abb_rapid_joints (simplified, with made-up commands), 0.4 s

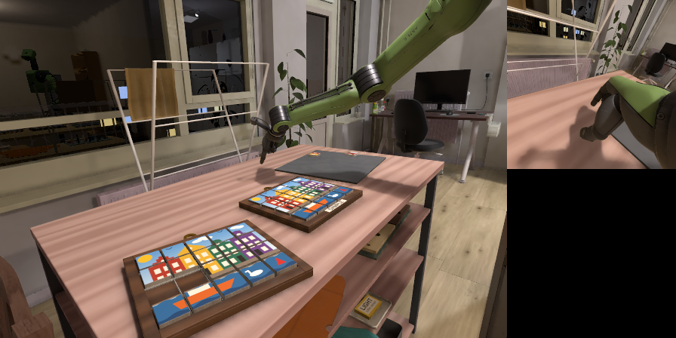R joints 6 50 56 -68 119, 355 -723 65, 23 -30 -93, -52 -84 15, 34, tips 15 13 124, 15 80 125, 7 44 74, -10 40 66. Torso joints 851. Base. Camera 752 265 335, -32 -90 -29, -94 35 -5
MoveAbsJ [6.1,49.8,56.1,-67.7,119.4], v10, fine, tool0;
g_MoveTo 33.9;
Set_thumb [14.6,13.0,124.2];
Set_index [14.8,80.1,125.2];
Set_middle [6.6,43.6,74.0];
Set_ring [-10.1,40.3,66.0];
Set_torso [851.4];
Set_base [0.0,0.0,0.0];

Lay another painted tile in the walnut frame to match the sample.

MoveAbsJ [6.0,49.9,56.0,-67.5,119.5], v500, fine, tool0;
g_MoveTo 33.8;
Set_thumb [14.7,12.9,124.2];
Set_index [14.9,80.3,125.2];
Set_middle [6.6,43.8,73.6];
Set_ring [-10.1,39.7,65.7];
Set_base [0.0,0.0,-12.5];
